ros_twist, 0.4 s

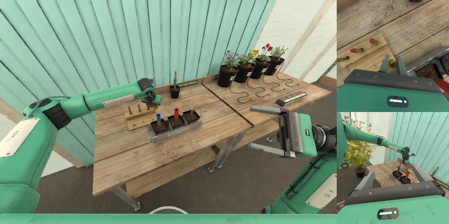R 359 -259 352, 34 94 -7, 88 -30 37, 110. L 708 88 130, 39 -10 -91, -26 -97 0, 21. Camera 138 -1 623, 72 0 -69, 0 -100 0

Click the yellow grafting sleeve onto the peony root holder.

right_twist: {linear: {x: -0.001, y: -0.001, z: 0.000}, angular: {x: 0.00, y: 0.00, z: 0.00}}
right_gripper: {position: 0.110}
left_twist: {linear: {x: -0.009, y: -0.205, z: 0.102}, angular: {x: 0.01, y: 0.00, z: -0.32}}
left_gripper: {position: 0.000}
